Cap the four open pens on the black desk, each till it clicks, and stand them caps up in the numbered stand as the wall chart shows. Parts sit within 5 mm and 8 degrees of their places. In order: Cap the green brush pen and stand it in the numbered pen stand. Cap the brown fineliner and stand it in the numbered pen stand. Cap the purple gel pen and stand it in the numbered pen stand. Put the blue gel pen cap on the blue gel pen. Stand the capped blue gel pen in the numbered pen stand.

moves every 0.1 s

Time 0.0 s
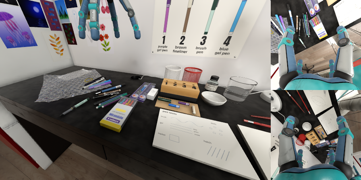C530 R576482304500600499401500511126t500427623i572500623m500572623r428500623e626440254 L483500321500600501599500488126t500573623i573500623m500427623r427500623e413459304

R500499499t500501500i499500500m500499500r501500500 L500499499t500499500i499500500m500501500r501500500
Rt500509500i491500500m500491500r509500500 L496503500500499500500t500491500i491500500m500509500r509500500
Rt500512500i488500500m500488500r512500500 L490511501500497500500t500488500i488500500m500512500r512500500
Rt500511500i489500500m500489500r511500500 L481521503500495500500t500489500i489500500m500511500r511500500
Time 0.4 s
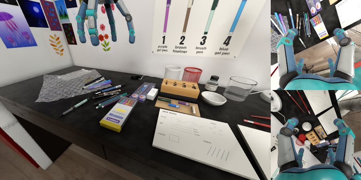C530 R576483304500600499401500511117t500435624i565500624m500565624r435500624e626440254 L481503322500600501600500490117t500565624i565500624m500435624r435500624e411460303

Rt500508499i490500499m500490499r510500499 L474531504500493500500t500491500i489500500m500511500r511500500
Rt500506500i490500500m500490500r510500500 L470536505500491500500t500494500i489500500m500511500r511500500
Rt500505500i489500500m500489500r511500500 L468538506500490500500t500495500i489500500m500511500r511500500
Rt500506500i488500500m500488500r512500500 L468539506500490500500t500495500i489500500m500511500r511500500
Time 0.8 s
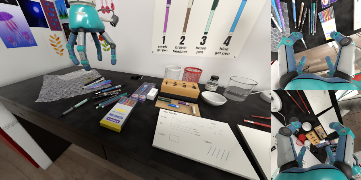C530 R576483304500600499401500511094t500445623i551500623m500551623r449500623e626440254 L467520325500600500600500505093t500555624i551500623m500449623r449500623e400468300

Rt500507500i489500500m500489500r511500500 L468539506500490500500t500494500i489500500m500511500r511500500
Rt500508500i489500500m500489500r511500500 L467540506500490500500t500493500i489500500m500511500r511500500
Rt500508500i488500500m500488500r512500500 L467540506500490500500t500492500i488500500m500512500r512500500
Rt500508500i488500500m500488500r512500500 L469538506500490500500t500491500i488500500m500512500r512500500
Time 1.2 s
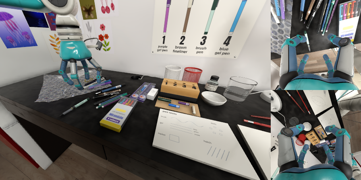C530 R576482304500600499401500511072t500454623i539500624m500539624r461500624e626440254 L453538328500600500598500520072t500547624i539500624m500461624r461500624e389476295

Rt500508500i488500500m500488500r512500500 L470536506500491500500t500491500i488500500m500512500r512500500
Rt500511500i487500500m500487500r513500500 L475529505500492501500t500489500i487500500m500513500r513500500
Rt500512500i494500500m500494500r506500500 L482521503500495501500t500488500i488500500m500512500r512500500
R500498499t500512500i494500500m500494500r506500500 L490511501500497500500t500487500i494500500m500506500r506500500
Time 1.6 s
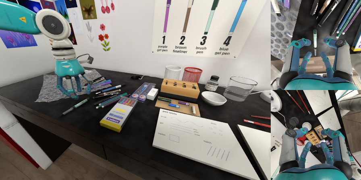C530 R576482304500600499401500511048t500466623i527500624m500527624r473500624e626440254 L443550330500600499596501529046t500534624i525500624m500475624r475500624e384482291

Rt500512500 L496503500t500487499i495500499m500505499r505500499
Rt500509497i483500494m500483494r517500494 Lt500495498i491500497m500509497r509500497
Rt500503500i498500500m500498500r502500500 Lt500485493i475500487m500525487r525500487
Rt500509497i488500495m500488495r512500495 Lt500496499i495500498m500505498r505500498
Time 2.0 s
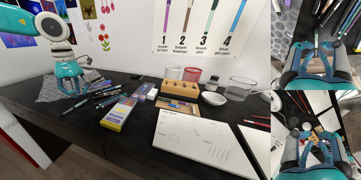C530 R576482304500600499401500511029t500476622i518500622m500518622r482500622e626440254 L443550330500600500595500530018t500520620i511500618m500489618r489500618e383482290

Rt500500501i506500502m500506502r494500502 Lt500486495i485500492m500515492r515500492
Lt500504504i514500506m500487506r486500506
R500498498 L501497499t500504503i512500505m500488505r488500505
hold
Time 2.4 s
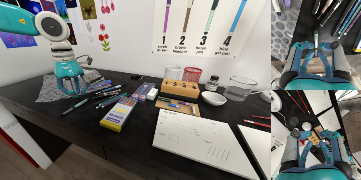C530 R576482304500600499401500511033t500476623i522500623m500522623r478500623e626440254 L443550330500600500595500530024t500520622i518500622m500482622r482500622e383482290

hold
hold
hold
R499498499i501500500m500501500r499500500
R496499499500500502500
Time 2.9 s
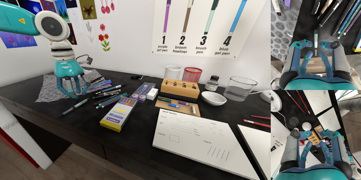C530 R575482304500600499401500511034t500476623i523500623m500523623r477500623e626440254 L443550330500600500595500530030t500522623i522500623m500478623r478500623e383482290

R491501499499500504500
R485504498498500507500
R479505498497499511500e498502504
R473505497496500514500e498502504
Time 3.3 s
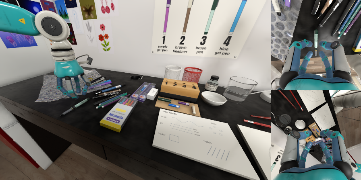C530 R568484304487599495401488511035t500476623i524500623m500524623r476500623e626441255 L443550330500600500595500530030t500522623i522500623m500478623r478500623e383482290

R467505497495501516500e497503506
R462505497494502519500e497505507
R458502497493503522500e497507508
R455499498492505524500e497507508
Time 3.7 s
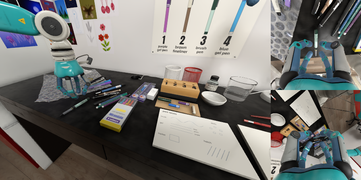C530 R550486302459590487409461517035t500476623i524500623m500524623r476500623e624443259 L443550330500600500595500530030t500522623i522500623m500478623r478500623e383482290

R453495499490508526500e496508509
R452491502488511527500e496510510
R452488507487514528500e495510511
R454485512486517528500e495512511
